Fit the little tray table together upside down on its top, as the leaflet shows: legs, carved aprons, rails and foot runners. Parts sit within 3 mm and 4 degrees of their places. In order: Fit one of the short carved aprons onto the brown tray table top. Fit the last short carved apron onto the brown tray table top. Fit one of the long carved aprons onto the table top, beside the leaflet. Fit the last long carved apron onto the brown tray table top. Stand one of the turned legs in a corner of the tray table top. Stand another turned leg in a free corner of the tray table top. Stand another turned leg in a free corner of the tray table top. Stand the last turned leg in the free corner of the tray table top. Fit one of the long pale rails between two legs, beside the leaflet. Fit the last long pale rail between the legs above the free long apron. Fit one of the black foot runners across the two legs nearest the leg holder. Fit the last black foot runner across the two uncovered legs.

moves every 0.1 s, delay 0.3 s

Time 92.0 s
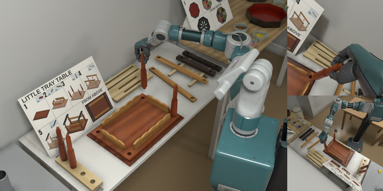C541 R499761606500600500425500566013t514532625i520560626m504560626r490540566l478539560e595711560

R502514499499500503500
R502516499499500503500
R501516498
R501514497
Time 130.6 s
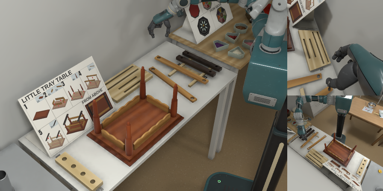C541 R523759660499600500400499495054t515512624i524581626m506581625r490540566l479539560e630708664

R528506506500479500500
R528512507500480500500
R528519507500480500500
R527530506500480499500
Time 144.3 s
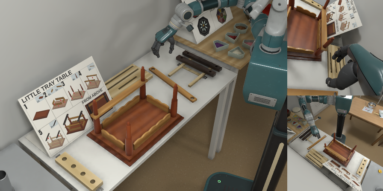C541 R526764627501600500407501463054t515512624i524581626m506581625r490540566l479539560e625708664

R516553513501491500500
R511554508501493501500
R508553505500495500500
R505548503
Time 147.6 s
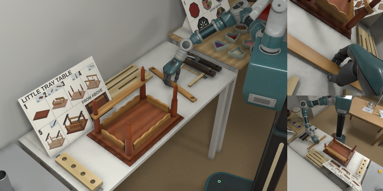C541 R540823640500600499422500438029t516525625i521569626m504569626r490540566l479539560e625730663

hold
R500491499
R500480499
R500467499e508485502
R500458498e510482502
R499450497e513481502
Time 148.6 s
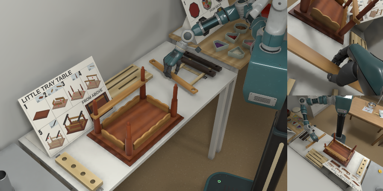C541 R540807640500600499422500438028t516524625i521567626m505568626r490540566l479539560e630722664

R493447477500509500500
R491452470500511500500
R489457463500514500500e489484499
R488466457500517499500e480480498
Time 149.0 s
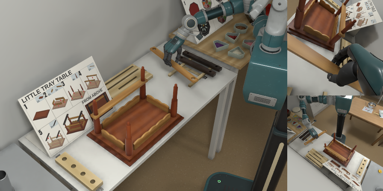C541 R538784636500600500418499443028t516524625i521567626m505567626r490540566l479539560e635716664

R487473454500519499500
R487481452499519500500
R487487452499519500500
R487492452500519500500
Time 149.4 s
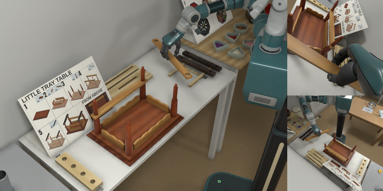C541 R534767622500600500409500460028t516524625i521567626m505567626r490540566l479539560e631709664

R486495452500520500500
R487498452500520500500e445486479
R487500452500520500500e443485473
R487499452500519500500e443486467
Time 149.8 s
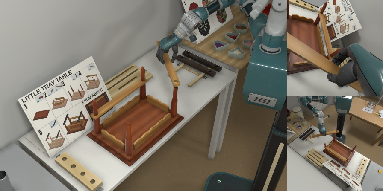C541 R528761604500600500401500485028t516524625i521567626m505567626r490540566l479539560e615703661

R487499452500519500500e444489462
R487499453500520500500e446492457
R487500453500520501500e450494453
R487500452500519500500e454496448
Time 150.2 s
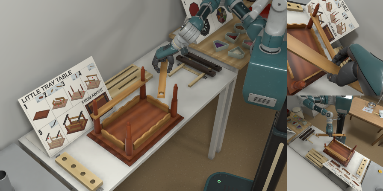C541 R523761585500600500401500513028t516524625i521567626m505567626r490540566l479539560e591697651

R488500453500519500500e459498446
R488499454500519500500e465500447
R489499458500517500500e471502448
R491499465500514500500e479503457
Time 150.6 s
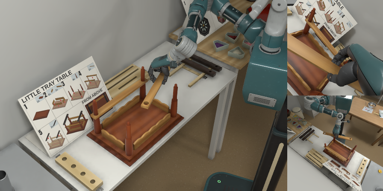C541 R517761566500600500408500540028t516524625i521567626m505567626r490540566l479539560e570694631

R493500473500511501500e485504466
R496504483500507500500e491505479
R498507491500503500500
hold
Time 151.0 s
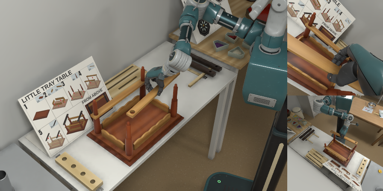C541 R512760549500600500421500561028t516524625i521567626m505567626r490540566l479539560e557694611

hold
hold
hold
R502507497
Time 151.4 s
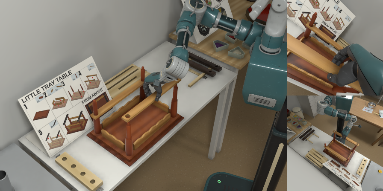C541 R510763544500600500425500566028t516524625i521567626m505567626r490540566l479539560e554696605

R503515495500500499500
R503519496
R501517498
R500513501
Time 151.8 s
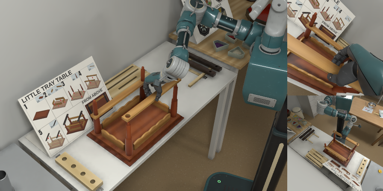C541 R510763544500600500425500566028t516524625i521567626m505567626r490540566l479539560e554696605

R499509501
R500506501
R501504499
R501502499
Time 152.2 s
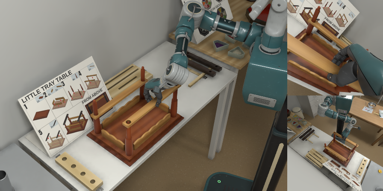C541 R511770543501600500425501566028t516524625i521567626m505567626r490540566l479539560e553700604

hold
hold
hold
R501507499
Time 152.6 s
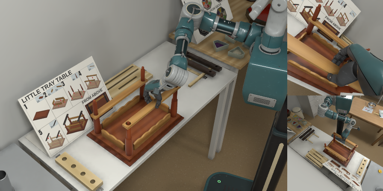C541 R510772544501600500425501566028t516524625i521567626m505567626r490540566l479539560e553702604

R501515499e498513501
R501523499e497524502
R501526500e497526501
R502528500e498529502
R502527499e498532501
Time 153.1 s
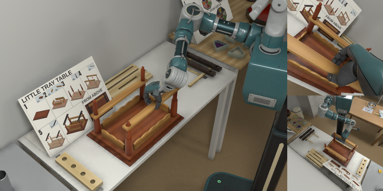C541 R510775544501600500425501566028t516524625i521567626m505567626r490540566l479539560e552704603

R501522499
R500516499
R501508499
R502503499
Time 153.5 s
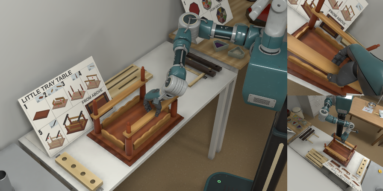C541 R511787544501600500425501566028t516524625i521567626m505567626r490540566l479539560e551716604

hold
hold
hold
hold
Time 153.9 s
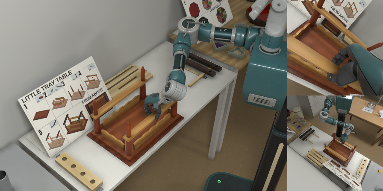C541 R510791544501600500425501566028t516524625i521567626m505567626r490540566l479539560e551719604

R500500500
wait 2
R501500499
hold
Rt498491500i500505500m500505500
Rt497486499i499505500m500504499
Rt497484499i499505500m501504499
Rt498490499i500505500m500505500
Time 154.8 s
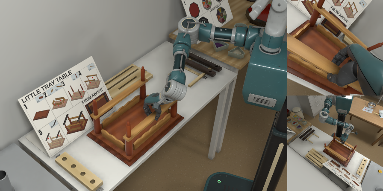C541 R510791544501600500425501566028t516524625i521567626m505567626r490540566l479539560e551719604

Rt499500500i501505500m500506500
Rt500505500i501505500m499506500
Ri501504500m499504500
Rt501503500
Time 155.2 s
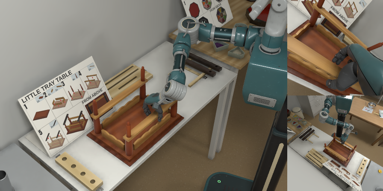C541 R510791544501600500425501566050t513509624i520574626m505574625r490540566l479539560e551719604

hold
Rt500501500
Rt500501500
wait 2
R501491500t502499500i502502500m502502500
R501480500
R501467501
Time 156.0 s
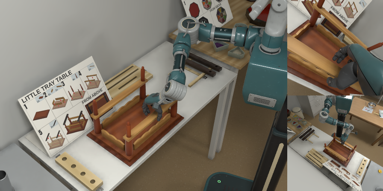C541 R510791544501600500425501566049t513514624i521578626m504579625r490540566l479539560e551719604

R502459503500499500500
R505452509500497500500e507470515
R510451517500494499500
R515456529500490500500
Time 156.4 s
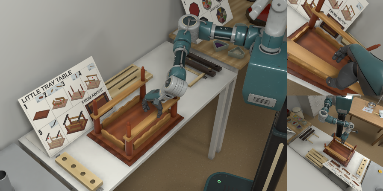C541 R511784544501600500425501566052t515514624i523580626m506580625r490540566l479539560e552716605

R519465539500487500500
R523477546500484500500
R525487549500483500500e545492560
R526495550500483500500
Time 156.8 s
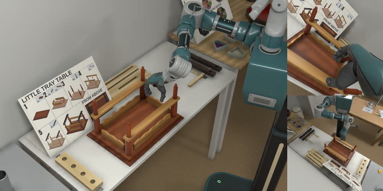C541 R514765551501600500419501559052t515514624i523580626m506580625r490540566l479539560e557704615

R526498550500483500500
R526501550500482500500
R525500550500482500500e573510546
R525500550501483500500e578509539
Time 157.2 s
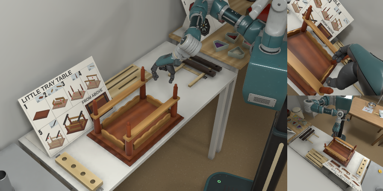C541 R524758571500600500408500539052t515514624i523580626m506580625r490540566l479539560e575701639

R525499550501483500500
R526500550500482500500
R526499551500482500500
R526500551500482500500
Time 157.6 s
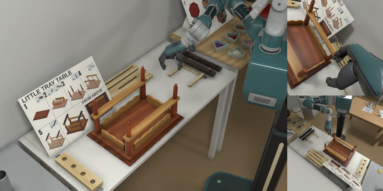C541 R534758592500600500401500515052t515514624i523580626m506580625r490540566l479539560e604705658

R525500551500483500500
R525500551500483500500
R525500551501482500500
R525501551501482500500
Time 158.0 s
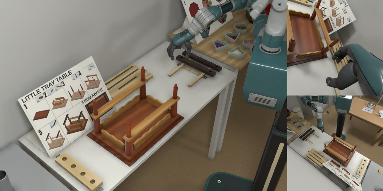C541 R545758613500600500401500489052t515514624i523580626m506580625r490540566l479539560e636712664

R525503551500482500500
R526508550500482500500
R525513548501482500500
R524519546501483500500
